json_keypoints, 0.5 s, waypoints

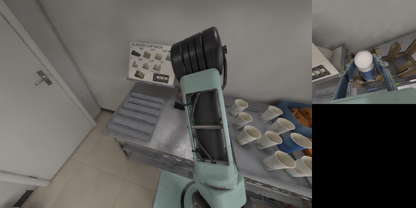R 717 73 1096, 76 11 -64, 0 -99 -17, 61. Base. Head 17 47. Camera -6 158 1571, 65 20 -73, 29 -96 0
{"arm": {"points": [626.0, 59.4, 1173.3, 716.8, 112.3, 1102.8, 716.7, 32.9, 1089.1]}, "base": [0.0, 0.0, 0.000], "head": [0.297, 0.819]}

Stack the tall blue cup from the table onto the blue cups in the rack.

{"arm": {"points": [628.4, 62.6, 1166.5, 717.6, 127.4, 1096.1, 718.0, 25.0, 1079.1]}, "base": [0.1, 0.0, 0.000]}
